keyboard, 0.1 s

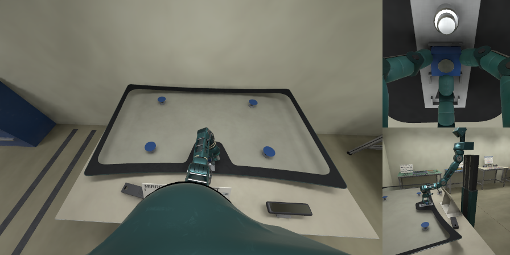R 128 836 374, -2 100 -2, -85 -1 53, 28, tips 0 -26 151, 22 13 151, -14 8 149. Base. Camera 900, 0 79 61, 100 0 0

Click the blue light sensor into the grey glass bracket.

> f1 x15 middle -1 1 0
